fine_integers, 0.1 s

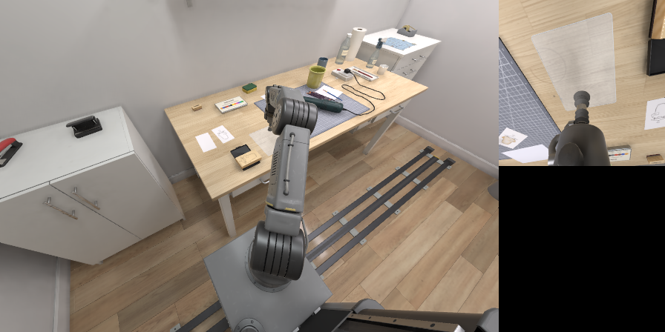R 560 -357 833, 0 0 -100, 0 100 0, 40. Base. Camera 4 112 1440, 53 -32 -79, -52 -85 0
55988,-35694,83314,0,31412,-11,4000,0,0,0

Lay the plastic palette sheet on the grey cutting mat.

56085,-35635,80672,-1,31417,0,0,1,-16,0
